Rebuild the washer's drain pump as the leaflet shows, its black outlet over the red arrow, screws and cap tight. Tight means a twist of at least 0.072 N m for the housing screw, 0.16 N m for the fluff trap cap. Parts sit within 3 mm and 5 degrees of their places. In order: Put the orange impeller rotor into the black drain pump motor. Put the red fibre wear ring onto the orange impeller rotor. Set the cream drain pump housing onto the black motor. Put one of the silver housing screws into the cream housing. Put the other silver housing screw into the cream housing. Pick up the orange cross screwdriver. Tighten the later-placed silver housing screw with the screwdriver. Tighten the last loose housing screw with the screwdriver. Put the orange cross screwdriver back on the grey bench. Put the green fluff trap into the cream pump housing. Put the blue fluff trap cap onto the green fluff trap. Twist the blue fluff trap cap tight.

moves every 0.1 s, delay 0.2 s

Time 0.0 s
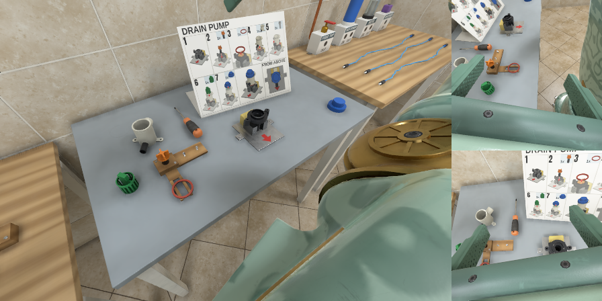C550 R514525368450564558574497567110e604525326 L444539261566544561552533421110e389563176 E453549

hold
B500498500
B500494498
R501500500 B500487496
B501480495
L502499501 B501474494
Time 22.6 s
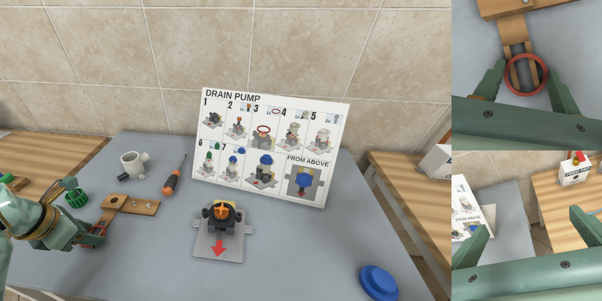C540 R619528301518564575598497479110e637529203 L419619317521592532583500444057e409613241 E508539

L500500500500500500490
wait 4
L498489501501498501500
L494478504502496504500
L484475511505490510500
L474476518508484516500
L469477521510481519500e491492514
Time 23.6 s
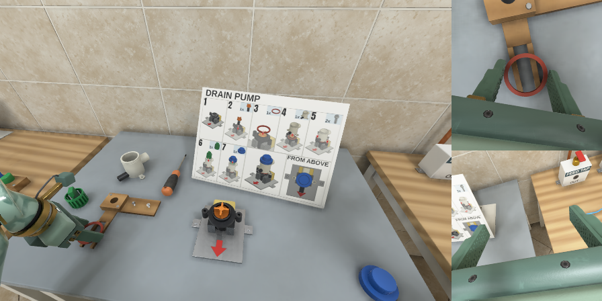C540 R619528301518564575598497479110e637529203 L416612319511592537587509452057e403610245 E508539

L468477520511480520500
L469476518511480520500
L471473516512480521500
L474470512512480520500
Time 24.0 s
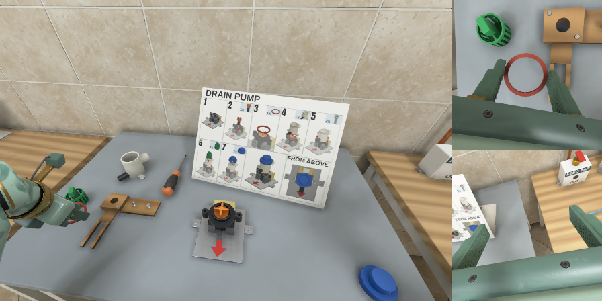C540 R619528301518564575598497479110e637529203 L404603327477585547591536478057e398605251 E508539

L478468507513482519500
L484472504511486515500
L490477502509489511500e484480511
L492479501508491509500e519514511
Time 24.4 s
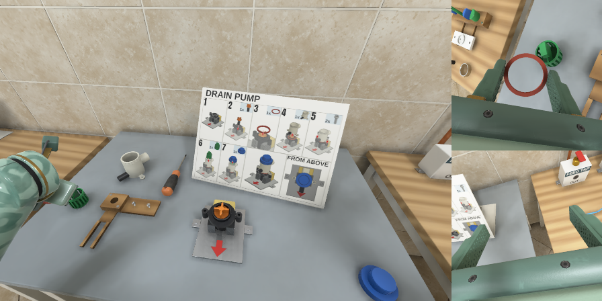C540 R619528301518564575598497479110e637529203 L393590331441564549578562512057e388596257 E508539

L492479499507491509500e544535511
L491471495510487513500e548532514
L490461492513483517500e545523517
L493455488516482519500e541516516
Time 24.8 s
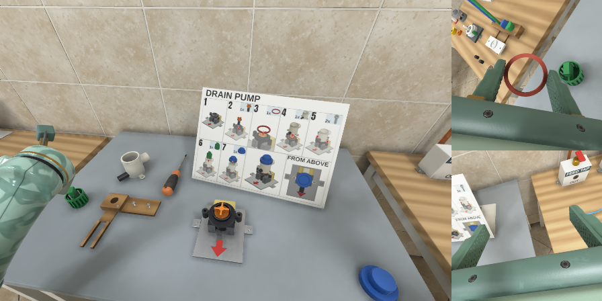C540 R619528301518564575598497479110e637529203 L389578331423545545562570535057e401604263 E508539

L497453486517482519500e534510514
L501455483517483519500e521503512
L504456480517483519500
L509458477518484519500
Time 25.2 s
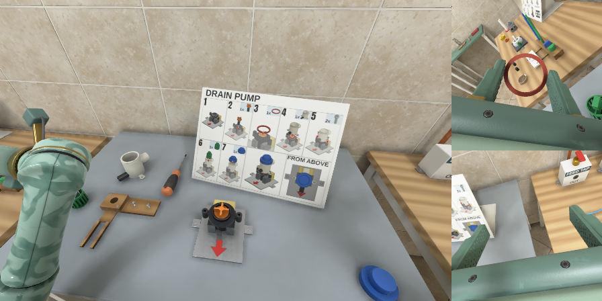C540 R619528301518564575598497479110e637529203 L387559325405512528528570566057e415608269 E508539

L513460475519484519500
L517462472519484518500
L522464470519484518500
L526466467519484518500
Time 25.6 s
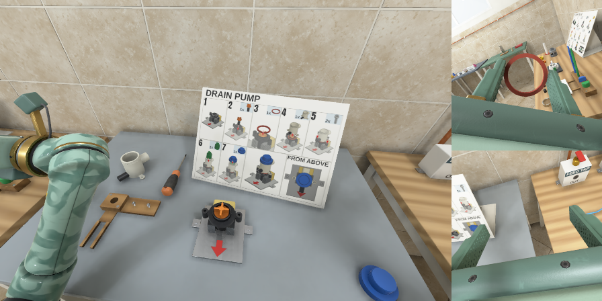C540 R619528301518564575598497479110e637529203 L391543316402484506497554584057e418607274 E508539

L528469466519485518500
L531474466519485518500e501494509
L533479466519484518500e501494510
L536484466520484518500e503495509
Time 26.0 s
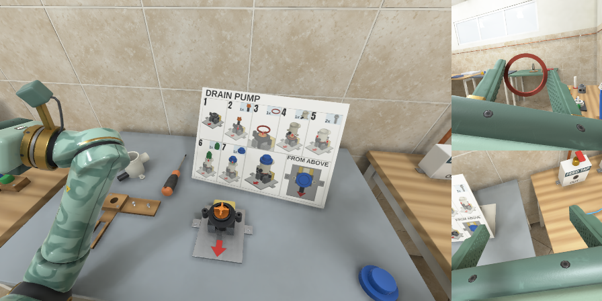C540 R619528301518564575598497479110e637529203 L403529301411461476466522591057e420605279 E508539

L538488468520485518500
L540493468520484517500
L542498469520484517500
L544503470520484517500
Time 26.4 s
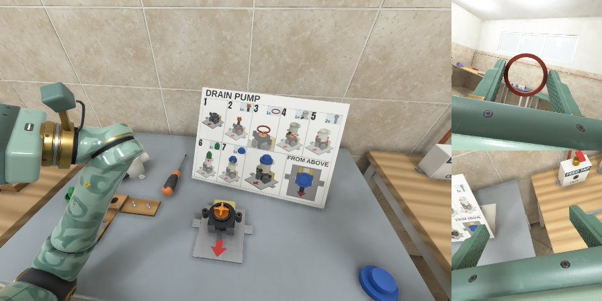C540 R619528301518564575598497479110e637529203 L419523287432452445445483582057e422603283 E508539

L545508471520484517500e504495508
L546513473521484517500e503494508
L545516476521484516500e503493509
L544519481521484515500
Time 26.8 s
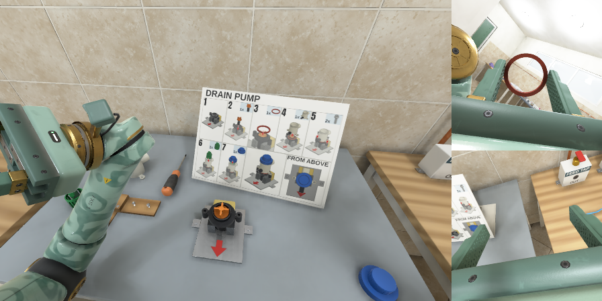C540 R619528301518564575598497479110e637529203 L439525274459460418438446557057e425600286 E508539

L543523485521484515500
L542526490521483514500e492486512
L540529494522483514500e488483513
L538533499523483514500e489483512
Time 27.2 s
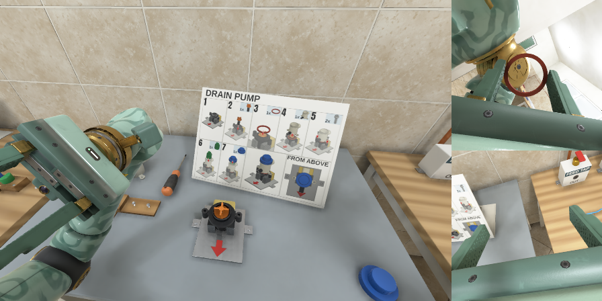C540 R619528301518564575598497479110e637529203 L458535266487483402445420521057e424596290 E508539

L538535503522483513500
L536538508523482512500
L533539512523482511500
L531538517523483510500
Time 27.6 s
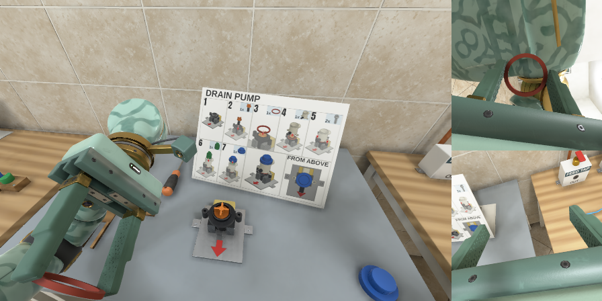C540 R619528301518564575598497479110e637529203 L477552267515520403466409475057e420589295 E508539

L529536521524483510500
L526534526524483509500
L522532530525483508500
L519529535525483508500
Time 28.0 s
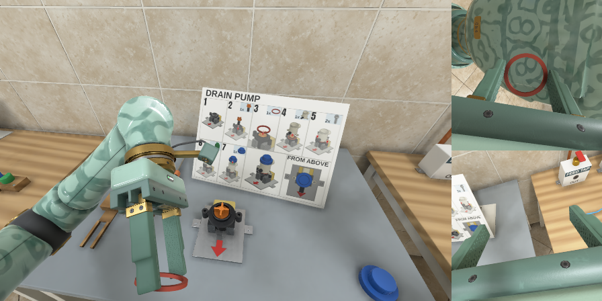C540 R619528301518564575598497479110e637529203 L489567274530551420487419443057e417581299 E508539

L517527539525483507500
L513524543526484506500e497487506
L510521547526484505500
L509519550527484504500
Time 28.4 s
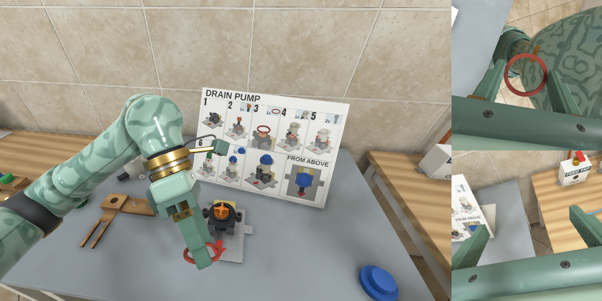C540 R619528301518564575598497479110e637529203 L497581293539582458517449415057e415574303 E508539

L507517550527485504500
L506518548525486504500
L506520544523487504500
L504521529516491503500
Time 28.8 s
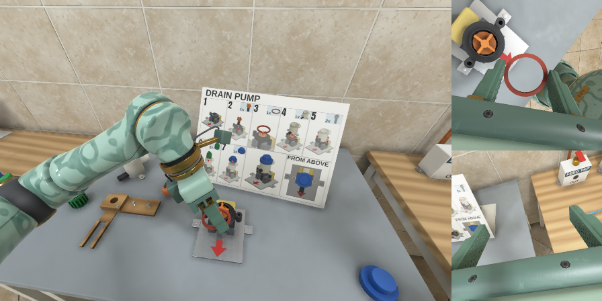C540 R619528301518564575598497479110e637529203 L500588313538593497537482409057e415569305 E508539

L503519512508496501500e498504498
L502512502e497502498
hold
L500500499
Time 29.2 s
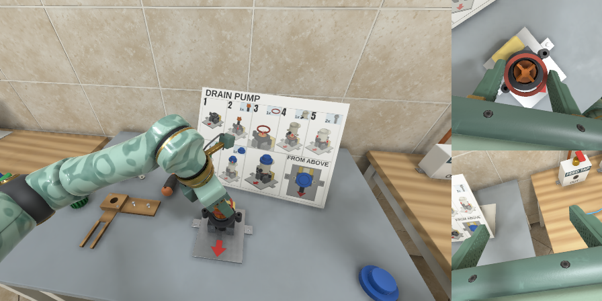C540 R619528301518564575598497479110e637529203 L501597323533592519548501412057e415570304 E508539

hold
hold
L500502499
L501504498
L501505498
